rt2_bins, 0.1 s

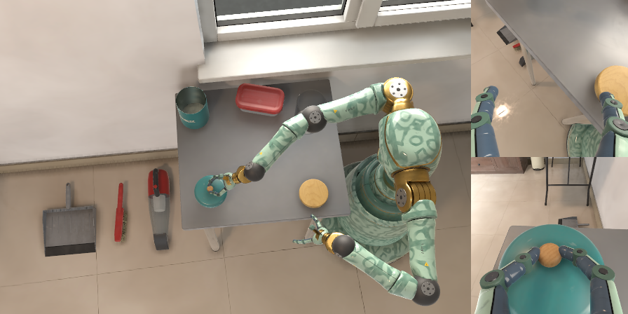R 687 43 98, 86 10 -50, 12 -99 0, 14, tips 0 -12 96, 0 12 96. L 399 210 117, 56 -50 -66, -66 -75 1, 83, tips 0 50 96, 0 -49 97. Camera 588 570 1839, 0 -34 -94, -100 8 -3

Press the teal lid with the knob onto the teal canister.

0 129 114 138 128 128 125 255 128 128 128 128 128 128 128 128 128 128 128 128 0 128 128 128 128 128 128
